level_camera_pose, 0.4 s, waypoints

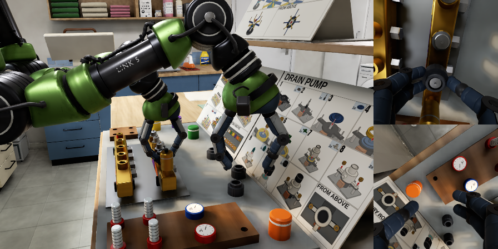R 100 214 473, 0 100 0, -97 0 24, 50, tips 0 -34 145, 12 33 147, -12 33 146. L -66 285 689, -1 100 0, 96 1 29, 28, tips 0 23 145, 12 -23 146, -12 -20 146. Base. Camera 377, -1 30 95, 100 2 0
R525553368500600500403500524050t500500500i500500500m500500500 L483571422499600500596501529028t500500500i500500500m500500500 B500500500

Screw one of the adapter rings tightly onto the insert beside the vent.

L484571422500600500600500507033t500503500i500496500m500496500
